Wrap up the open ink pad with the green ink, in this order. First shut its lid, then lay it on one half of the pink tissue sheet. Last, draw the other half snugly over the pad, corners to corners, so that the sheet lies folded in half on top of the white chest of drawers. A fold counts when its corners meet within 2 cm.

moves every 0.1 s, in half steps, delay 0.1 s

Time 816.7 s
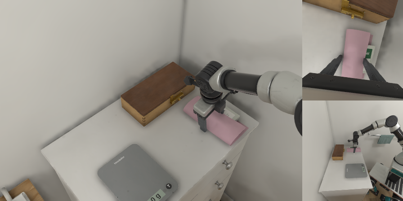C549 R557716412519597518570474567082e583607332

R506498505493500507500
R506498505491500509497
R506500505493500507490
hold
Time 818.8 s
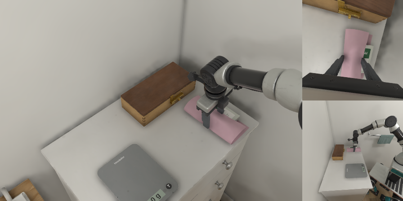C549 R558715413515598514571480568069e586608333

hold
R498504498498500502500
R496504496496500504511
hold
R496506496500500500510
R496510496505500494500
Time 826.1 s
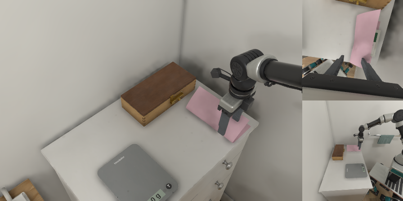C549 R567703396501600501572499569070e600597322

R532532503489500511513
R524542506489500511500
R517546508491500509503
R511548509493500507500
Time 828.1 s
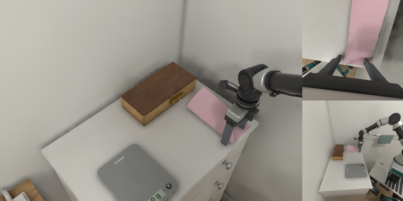C549 R573719398499600499572501569092e603603328

R508504505498500502491
R509502507496500504500
R509502507493500505492
R509502507
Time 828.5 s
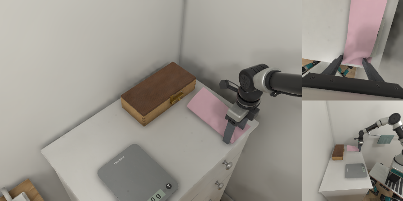C549 R575719399499600499572501569072e603603329

R507502507496500504495
R507504507
R508504505
R506504505
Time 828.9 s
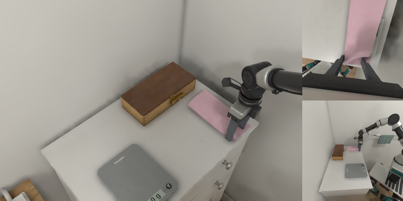C549 R576719400497600498572504569067e605605330

hold
hold
R502504500498500502493
hold
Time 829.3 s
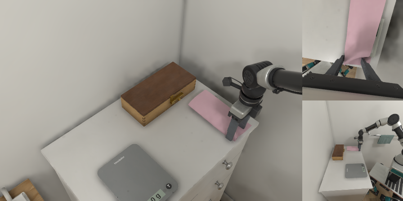C549 R576719400497600497572504569067e605605330

hold
hold
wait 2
R498504498500500500500
R496502496500500498504
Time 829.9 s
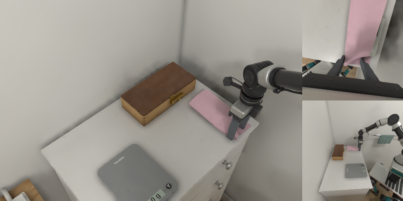C549 R576719400496600497572505569061e605605330

R496490496
R496476496502500496500
R492454495e498478480
R486438495504500496500e494472473
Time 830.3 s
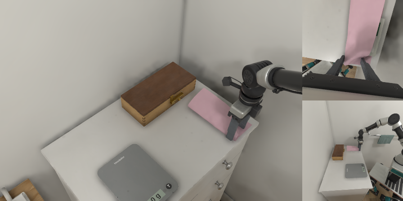C549 R576717400498600498572503569065e605604329

R474430494504500496500
R461428492505500494500
R446436493505500494500
R442448495505500492500
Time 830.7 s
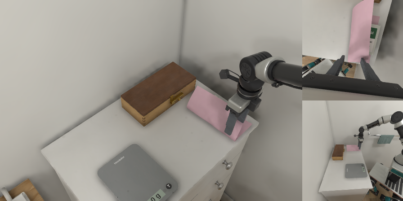C549 R572707399500600501572500570065e603600325

R456466498
R472482497
R488492499
hold
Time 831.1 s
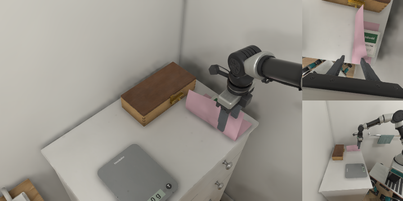C549 R565701398503600502572496569065e598597323

hold
R500500500
hold
hold
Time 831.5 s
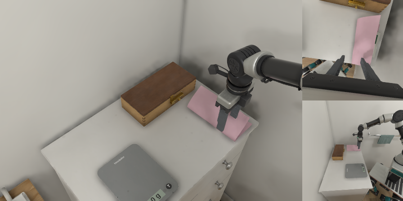C549 R565701398503600502572496569065e598597323

hold
hold
hold
hold
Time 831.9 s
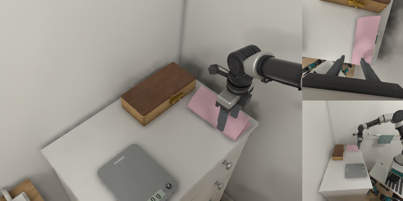C549 R565701398503600502572496569065e598597323

R500502502502500500500
R501510510504500496500
R502522520507500493511
R503536530509500491500
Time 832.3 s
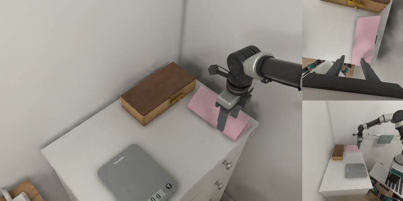C549 R565702399504600503572495569065e598597323

R505546539511500489507
R509554539513500487500
R507556537515500485505
R510552527515500485500
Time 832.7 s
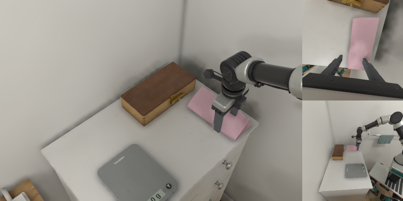C549 R566709404510599509571487569087e595600326

R508544519513500487500
R507532511511500489500
R505524509509500493500
hold
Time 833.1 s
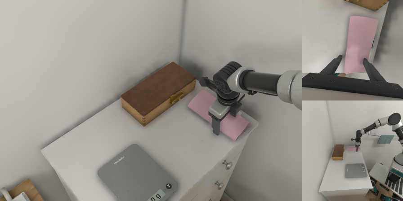C549 R567715407517597516570477568086e590602328

hold
hold
hold
R502504502500500498500
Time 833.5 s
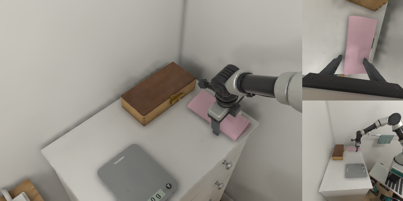C549 R567716408518597518570475567086e589602328

R504504504502500498495
R507504507502500496500
R507504507504500496492
R507502507500500498500
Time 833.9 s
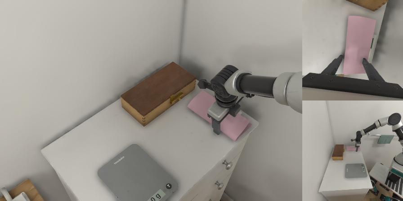C549 R568716409520596519569472567074e588602328

R506502505496500504496
R506500505491500509500
R506498503487500513496
R506498503485500515500
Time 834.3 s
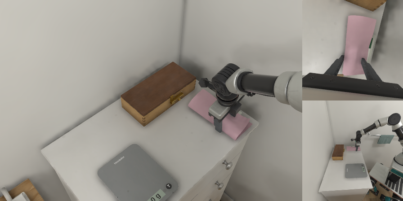C549 R569716409518597518570474567067e589603328

R504498502482500516496
R504496502482500518500
R504496500480500522496
R504496502478500522500
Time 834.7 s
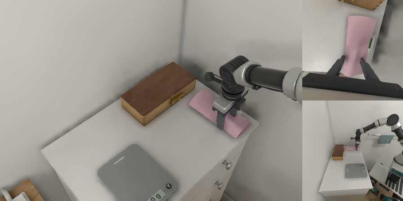C549 R569715410510599510571486569060e594605331

R504496502478500524497
R506496503480500520500
R506498503
R504500502491500509500
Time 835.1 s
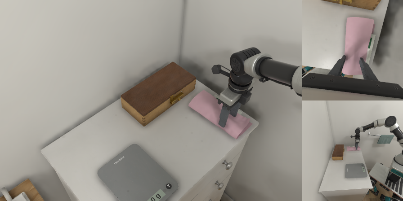C549 R570713410499600500572501569057e600609334

hold
hold
R502504500498500502496
hold
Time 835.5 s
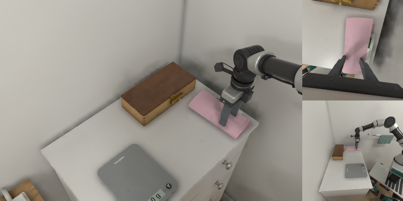C549 R570713411497600497572504569056e601611335

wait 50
R500498498500500500500
R498488498500500498500
R492472497502500496500
R482456500505500494507
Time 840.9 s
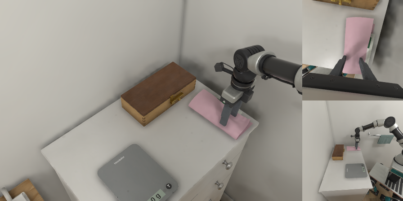C549 R570713411497600497572504569052e601611335

R463446505507500493500
R445444511509500491514
R426454521511500487500
R417470531513500487504
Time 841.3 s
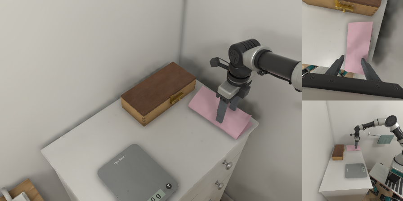C549 R566706411501600500572499569069e597608333

R419488533513500487500
R429500532513500487500
R452504524
R473504514507500495500
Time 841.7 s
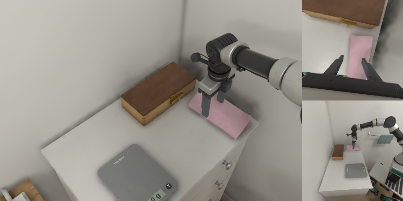C549 R554702416508599507572490569073e587610335

hold
hold
hold
hold
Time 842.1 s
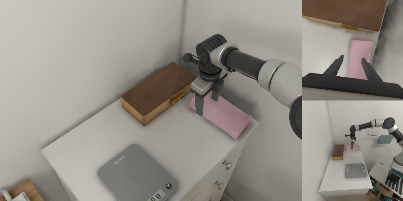C549 R551703417510599510571486569073e583611335

R497518512507500493500
R494538522513500485500
R493556528516500483500
R497560528515500485500
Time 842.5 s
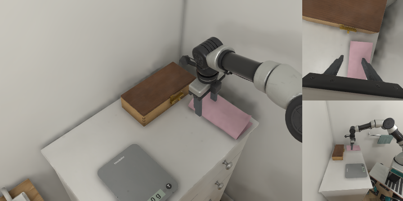C549 R550706419514598513571481568073e582612335

R502556524511500491500e485526515
R504548518
R503536510504500496500
R503524506504500496500
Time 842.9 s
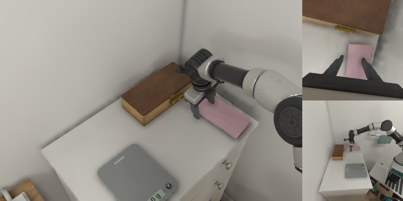C549 R550714423519596518570473567073e578616337

R503514506507500495500
R505506507507500493494
R507504507507500493500
R509504507507500493491
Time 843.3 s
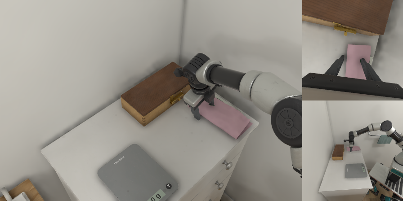C549 R551716424523595522569468565067e576617338

R507502507502500498500
R506502505496500504497
R506500505489500509500
R504498502485500515495
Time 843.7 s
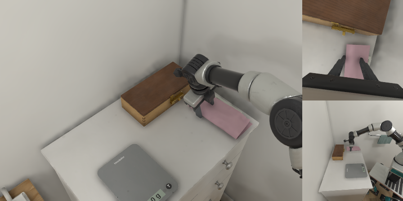C549 R552716425524594523568467565057e576617337

R504496502482500518500
R504498502480500520496
R506496505478500522500
R504496502476500524496
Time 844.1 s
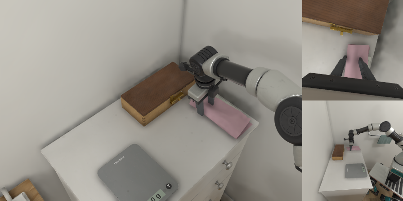C549 R552715425515598514571479568049e580619340

R506496503473500528500
R504496502473500528497
R506496505478500524500
R506498505484500519495
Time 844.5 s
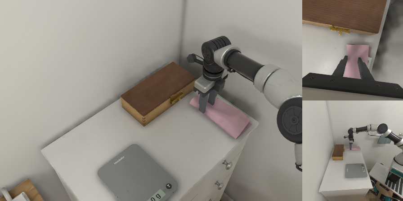C549 R553714426502600502572497569042e585626344

R504492502
R500484500
R492468503504500502500
R481452508510500501500
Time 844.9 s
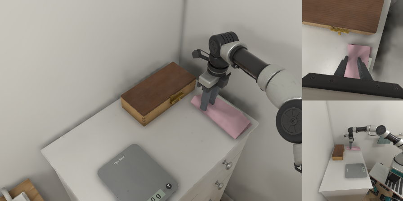C549 R553712426496600497572505569037e586631347

R467442511516500501500
R461440514516500503500
R467454511514500503500
R479474506508500503500
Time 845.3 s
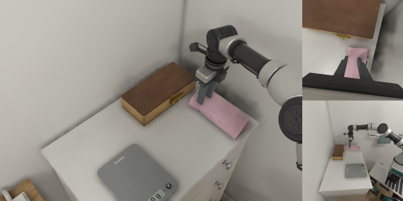C549 R549704428495600504572501569037e585626344

hold
hold
hold
hold
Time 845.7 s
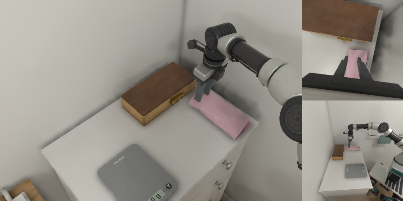C549 R547702428494600506572500569037e585624343

hold
hold
hold
hold
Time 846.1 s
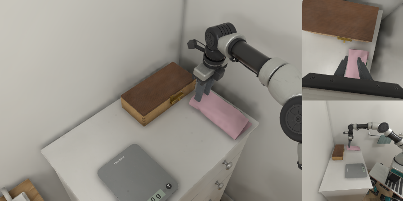C549 R547702428494600506572500569037e585624343

hold
hold
R492498501511500493500
R484498503523500486500
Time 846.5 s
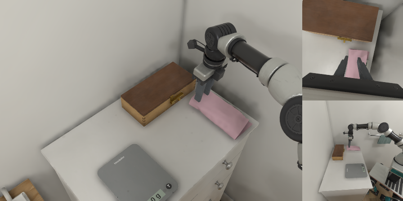C549 R547702429494600507572500569037e585624343

R474504504534500477500
R472512503539498473505
R470524503539498471500
R472532501539498471500
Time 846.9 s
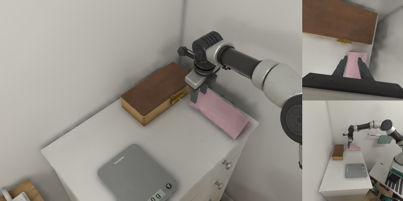C549 R543703429506597523571480568042e581616338

R478542500535498471503
R484546499531498473504
R492548499522498480500
R496542500
